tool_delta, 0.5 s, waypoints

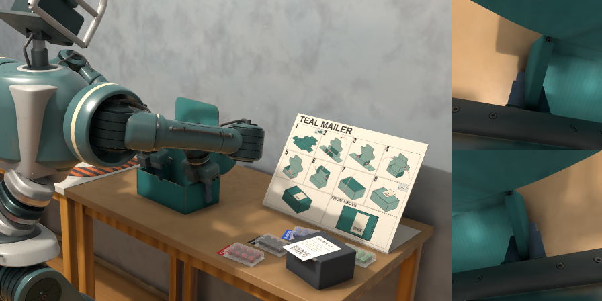R -34 653 1574, 18 97 19, 73 0 -68, 9. L -190 664 1715, 17 97 19, 74 0 -67, 9. Base. Camera 684, 1 31 95, 100 -4 0

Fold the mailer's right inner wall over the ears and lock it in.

R495501524495500499501 L499498507500501499499 B501500500
